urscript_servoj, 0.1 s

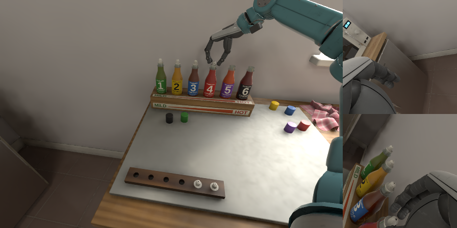R joints -31 109 56 65 120 -66 -31, 576 -531 240, 9 4 -99, 93 35 10, 21, tips 15 29 124, 23 65 126, 6 65 126. L joints 126 84 -58 118 96 -105 34, 402 398 323, 0 0 -100, -100 0 0, 96, tips 15 12 123, 21 -106 124, 4 -106 125. Torso joints 183. Base. Head -36 39. Camera 194 -50 447, 63 -45 -63, -58 -81 0
servoj([-0.5377, 1.8992, 0.9748, 1.1412, 2.0909, -1.1599, -0.5460]) # right
rq_move(199) # right
set_thumb([0.015, 0.029, 0.124]) # right
set_index([0.023, 0.065, 0.126]) # right
set_middle([0.006, 0.065, 0.126]) # right
servoj([2.1960, 1.4722, -1.0199, 2.0534, 1.6816, -1.8320, 0.5893]) # left
rq_move(0) # left
set_thumb([0.015, 0.012, 0.123]) # left
set_index([0.021, -0.106, 0.124]) # left
set_middle([0.004, -0.106, 0.125]) # left
set_torso([0.183])
set_base([0.000, 0.000, 0.0000])
set_head([-0.6198, 0.6762])

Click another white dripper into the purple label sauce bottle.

servoj([-0.5172, 1.9185, 0.9830, 1.1147, 2.1009, -1.1988, -0.5548]) # right
rq_move(194) # right
set_thumb([0.015, 0.028, 0.124]) # right
set_middle([0.006, 0.066, 0.126]) # right
set_base([0.000, 0.000, -0.0001])
